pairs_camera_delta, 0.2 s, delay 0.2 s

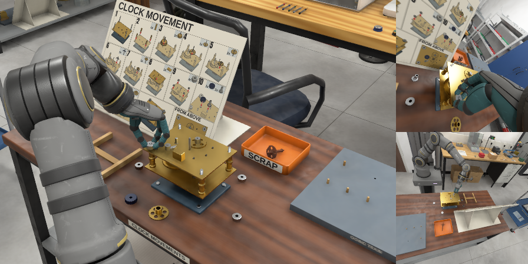R -99 21 992, 1 82 57, 99 -8 10, 8, tips 10 28 103, 20 48 105, 3 50 105. Base. Camera 702, -1 -82 -57

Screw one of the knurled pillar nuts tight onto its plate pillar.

position x=+0 y=+1 z=+0 rotation rx=-0.2 ry=+25.3 rz=+17.7 grip=-8 thumb thumb_x=+7 thumb_y=+20 thumb_z=-7 index index_x=-2 index_y=-9 index_z=-3 middle middle_x=+1 middle_y=-13 middle_z=-7 | base forward=+0 left=+0 turn_left=+0.0
